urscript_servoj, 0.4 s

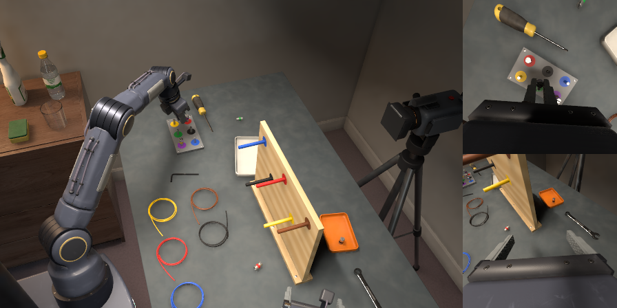R joints 1 26 -10 90 45 47 84, 590 -175 154, 46 64 -62, 81 -58 0, 110. L joints 18 38 -42 61 21 61 147, 496 612 80, 24 9 -97, 38 -93 0, 13. Torso joints 465. Base. Camera 244 -472 1123, 26 61 -75, 93 -37 2
servoj([0.0227, 0.4610, -0.1715, 1.5633, 0.7918, 0.8287, 1.4736]) # right
rq_move(1) # right
servoj([0.3180, 0.6561, -0.7315, 1.0584, 0.3596, 1.0599, 2.5602]) # left
rq_move(225) # left
set_torso([0.465])
set_base([0.000, 0.000, 0.0000])

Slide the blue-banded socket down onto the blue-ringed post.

servoj([0.1268, 0.6290, -0.7712, 1.2135, 0.3038, 0.9661, 2.6843]) # left
rq_move(255) # left
set_base([0.000, 0.000, 0.0002])
